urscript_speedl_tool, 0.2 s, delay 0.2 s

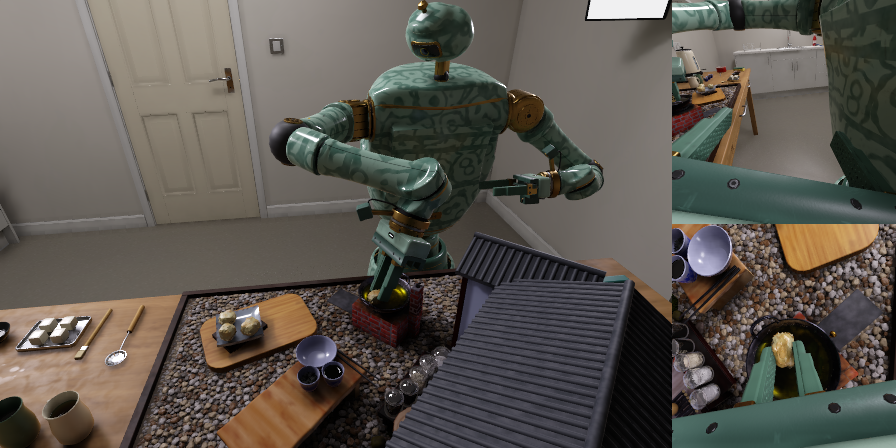R 68 446 538, -36 90 -25, -36 12 93, 21. L 379 396 865, -100 7 7, 8 28 96, 110. Camera 1348, -2 49 87, 100 3 0

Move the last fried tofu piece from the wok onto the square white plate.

speedl(in_tool([0.024, -0.007, -0.051, 0.00, 0.00, 0.00]), a=5) # right
rq_move(208) # right
speedl(in_tool([0.000, 0.000, 0.000, 0.00, 0.00, 0.00]), a=5) # left
rq_move(0) # left
